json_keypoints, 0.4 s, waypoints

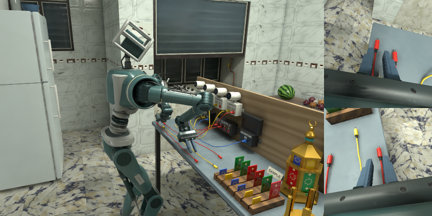R 316 -290 50, -3 -79 -62, -100 5 -1, 21. L 344 257 48, 6 79 -61, 100 -7 1, 21. Base. Camera -339 -1305 663, 39 87 -29, 91 -41 0
{"right": {"points": [319.9, -195.6, 123.7, 336.2, -291.0, 49.8, 295.4, -289.0, 49.6]}, "left": {"points": [336.4, 161.9, 121.3, 364.0, 255.3, 48.3, 323.2, 258.0, 47.8]}, "base": [0.0, 0.0, 0.000]}

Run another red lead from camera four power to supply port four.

{"right": {"points": [316.2, -232.5, 97.2, 333.0, -327.5, 22.8, 292.1, -325.4, 22.3]}, "left": {"points": [338.8, 197.8, 95.3, 364.8, 291.1, 21.5, 323.9, 293.3, 21.2]}, "base": [0.1, 0.0, 0.000]}
